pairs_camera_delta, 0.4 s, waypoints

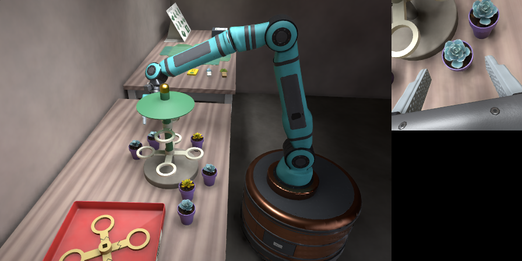R -183 -38 1202, -3 99 -14, -100 -2 6, 77. Base. Camera 747, -1 -83 -56

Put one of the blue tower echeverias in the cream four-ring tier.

position x=-2 y=+63 z=-10 rotation rx=+0.1 ry=+0.1 rz=+0.0
